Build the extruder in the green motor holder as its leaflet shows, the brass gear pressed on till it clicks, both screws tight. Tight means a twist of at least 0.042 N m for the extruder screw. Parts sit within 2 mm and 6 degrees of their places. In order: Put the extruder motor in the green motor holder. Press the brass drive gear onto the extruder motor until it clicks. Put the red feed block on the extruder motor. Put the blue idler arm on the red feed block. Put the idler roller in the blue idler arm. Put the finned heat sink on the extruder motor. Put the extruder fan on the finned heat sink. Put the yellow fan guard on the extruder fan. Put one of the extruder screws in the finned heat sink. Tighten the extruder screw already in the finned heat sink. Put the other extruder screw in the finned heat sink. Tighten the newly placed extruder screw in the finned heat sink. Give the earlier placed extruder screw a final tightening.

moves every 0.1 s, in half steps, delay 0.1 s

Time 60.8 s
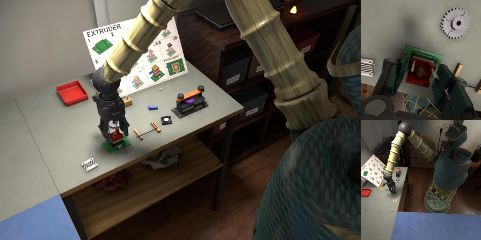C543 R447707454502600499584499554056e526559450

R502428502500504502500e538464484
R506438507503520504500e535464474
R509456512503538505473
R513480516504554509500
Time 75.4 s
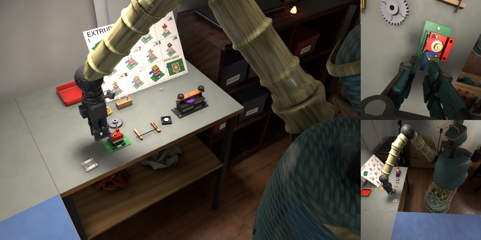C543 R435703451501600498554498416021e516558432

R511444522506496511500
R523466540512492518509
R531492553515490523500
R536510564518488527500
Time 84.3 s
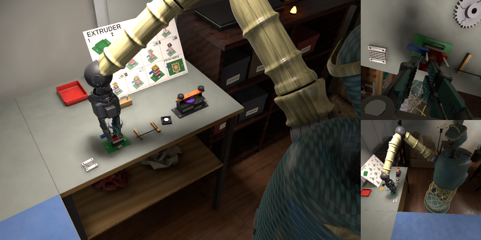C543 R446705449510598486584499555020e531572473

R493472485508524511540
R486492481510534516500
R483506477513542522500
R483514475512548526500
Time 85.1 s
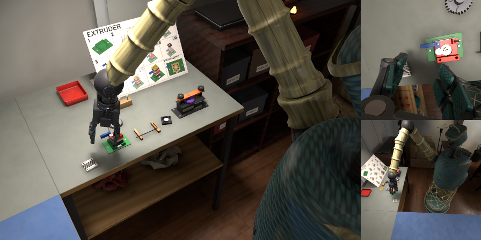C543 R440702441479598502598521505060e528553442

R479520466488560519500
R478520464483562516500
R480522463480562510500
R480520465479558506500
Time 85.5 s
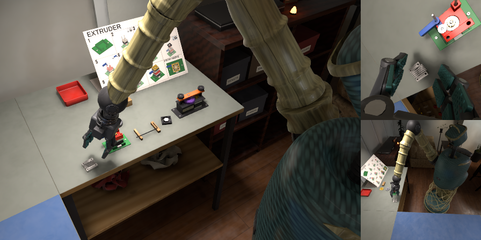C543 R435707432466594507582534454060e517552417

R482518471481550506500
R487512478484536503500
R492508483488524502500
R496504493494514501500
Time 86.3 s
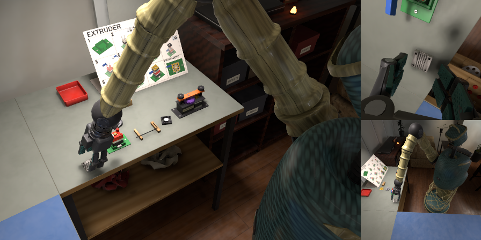C543 R431710426465593507557527423060e513555411

R494510501497500484500
R493516504495500478500
R489516504495500475500
R489516504495500475500e470530512
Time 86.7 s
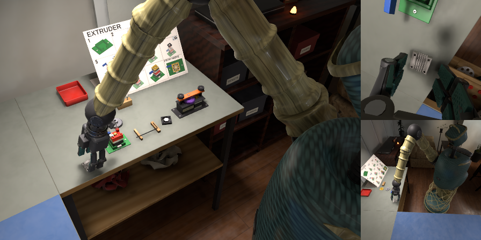C543 R430712427474596505560520422060e510557413

R489516504495500475500
R490518502495500475500
R492520502495500478500
R496524503497500486500
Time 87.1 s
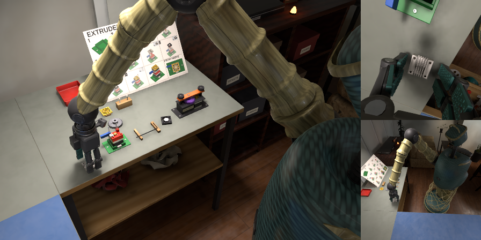C543 R427716428496600500562503422060e502566417

R498526500
R498516500
R500506500
hold
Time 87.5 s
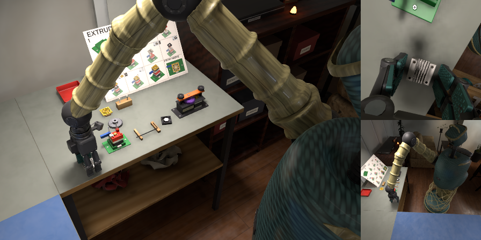C543 R427721428500600499562500422060e499569418

hold
R500498500500500500460
R500498500500500500460
R500500500500500500460
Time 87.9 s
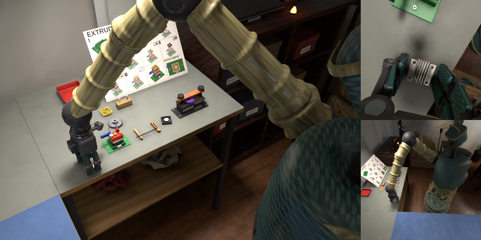C543 R427721428500600499562500422047e500569418

R500504500502500500460
hold
hold
hold
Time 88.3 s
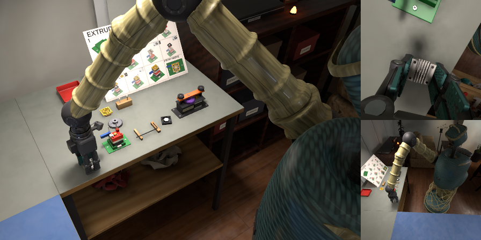C543 R427720428500600500562500422041e499569417

hold
R500480500500498500500
R502460502500496500500
R510452508500484502500
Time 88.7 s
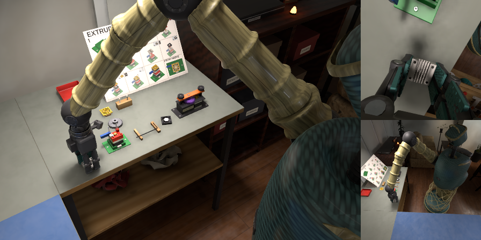C543 R427717429500600500563500423041e502566417

R515460515503470504500
R522468526503454505500
R529472533503442505500
R534470536505436505500
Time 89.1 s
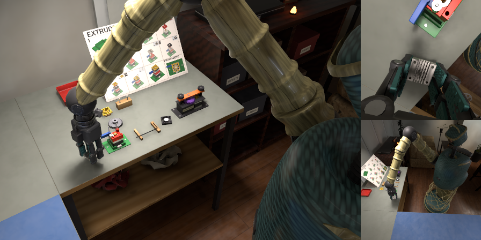C543 R431710433497600501581503442041e508562423

R536468537505432505500
R536468537504430501500
R534470538504432499500e554490572
R534472538503432495500
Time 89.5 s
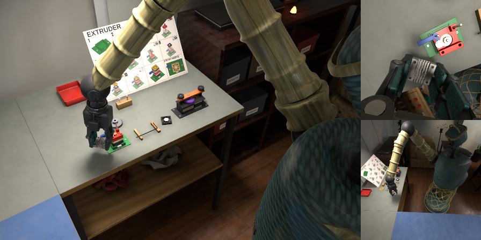C543 R440703442494600501600506497041e523556442

R536470535502432491500
R534472534502438489500
R529476531500446492500
R523482522499458494500
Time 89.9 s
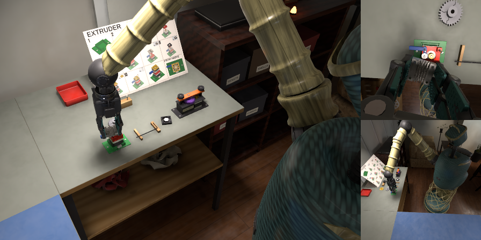C543 R446698448499600500592501538041e532557455

R515488515499470496500
R508494509499486496500
R502498502500496498500
hold
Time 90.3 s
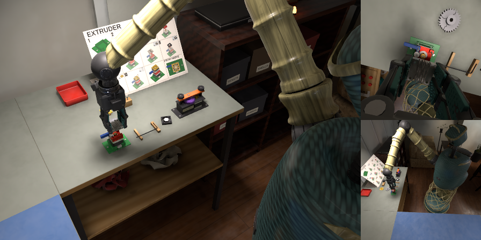C543 R449696451502600499584499554041e537560464

R500498498
R498500500
R490506512
R484514522502500500500
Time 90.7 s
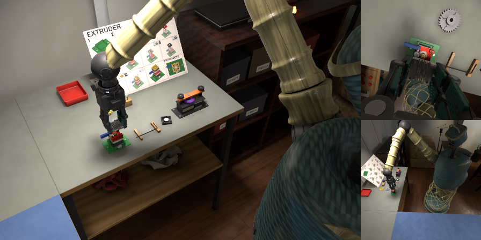C543 R449696451502600499584499555041e537560464

R489516517
R498514502
R504510497
R504510497
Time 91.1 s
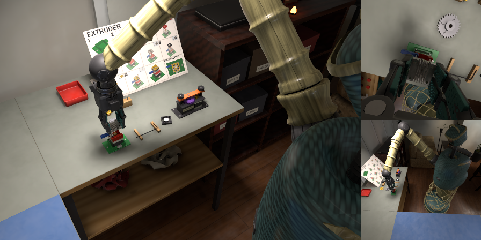C543 R447699454502600500584498555041e534562465

hold
hold
hold
hold
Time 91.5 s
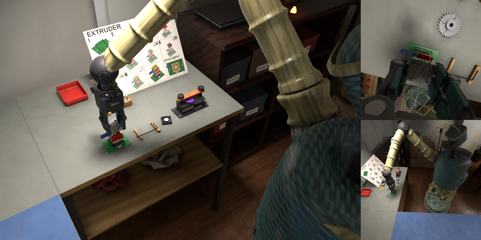C543 R447700454502600500584498555041e534562465

R500516498
R500532500
R500534500
R500524500
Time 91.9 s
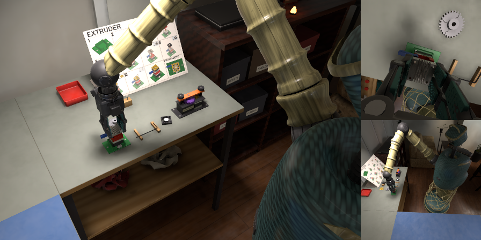C543 R447705454502600500584498555041e532564465

hold
hold
R500504498500500500500
hold
hold
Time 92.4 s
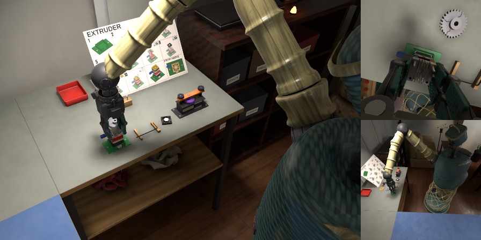C543 R447706454502600499584499555041e530565465

R500502500
R500500500500500500514
hold
hold
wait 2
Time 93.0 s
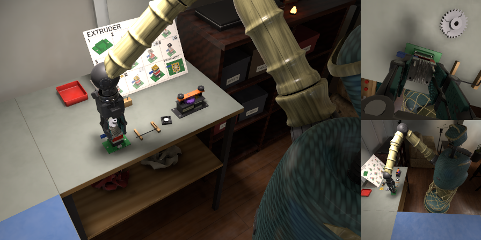C543 R447706454502600499584499555041e530565465

hold
hold
hold
hold
hold
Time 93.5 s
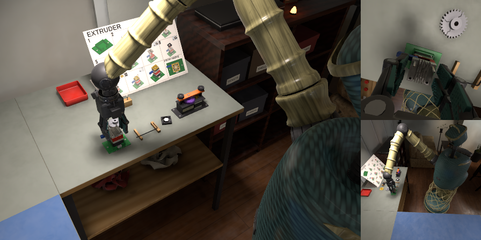C543 R447706454502600499584499555055e530565465

R500476498
R502452500
R507436503501506504500
R511436506503514505500
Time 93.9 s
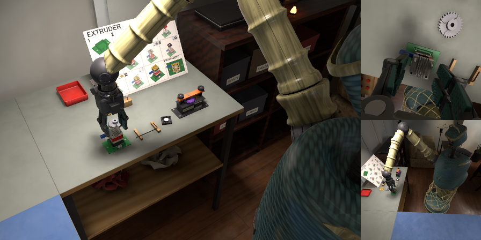C543 R448698454501600500585499553055e536561465

R521460514504528509500
R531490520505540513500
R540510526506550517500
R545516531505556522500
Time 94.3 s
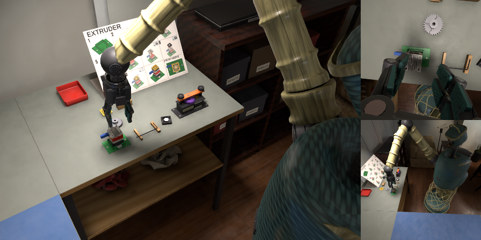C543 R453694458493600503594505533055e542554460

R547518531503558522500
R550518533501560522500
R550520533498562519500
R552520534493562516500
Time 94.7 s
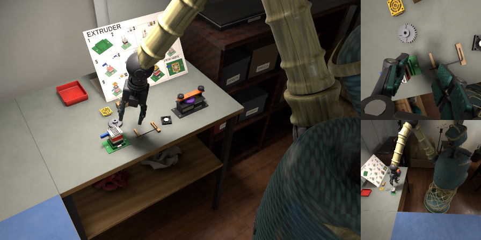C543 R463698465480597510597521489055e544546446

R554522534490562512500
R556522535489562508500
R554522536489564506500
R554522534487564505500
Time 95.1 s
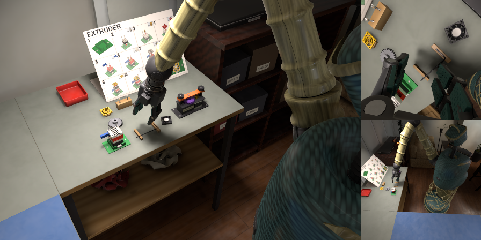C543 R475703472477596514578527444055e543543439

R554522534487562505500
R554522536489562504500
R550520533489558504500
R542516526491550504500
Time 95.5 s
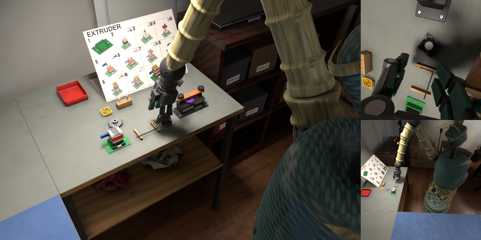C543 R488708480480597515538521410055e542544441

R535512521494540501500
R523508514496528501500
R511504504498514500500
hold
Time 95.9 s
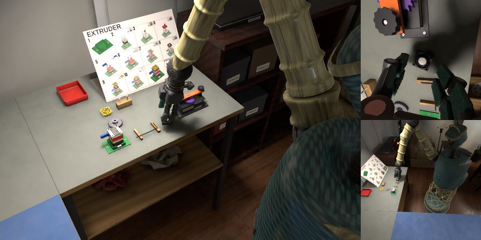C543 R494710483482597515516518403055e542545442

R500500502
hold
hold
hold
R500506500495500495500
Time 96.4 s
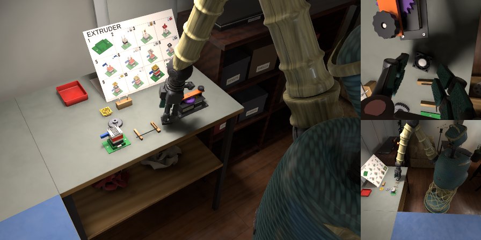C543 R494710483482597515516518403055e542545442

R498514502492500489500
R497522507487500486500
R497526507484500483500e478526531
R499526504484500483500e475528528
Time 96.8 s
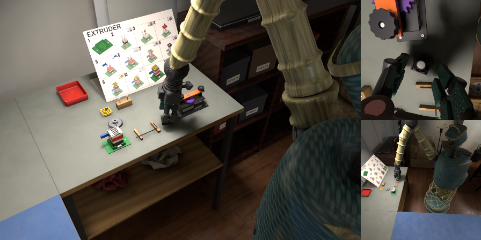C543 R493713484489599510517512402055e540548446

R498526502488500484500e477528527
R498526502492500491500e480524523
R500526502497502496500e481520518
R500516500e490510510
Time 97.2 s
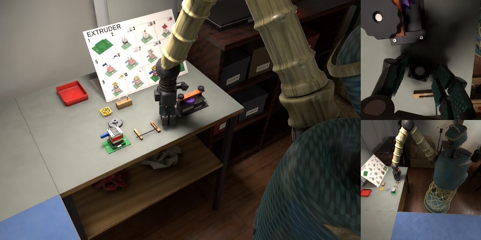C543 R493719485499600500518500402055e535553452

R500504498500500500500e496504503
hold
hold
R500500500500500500460
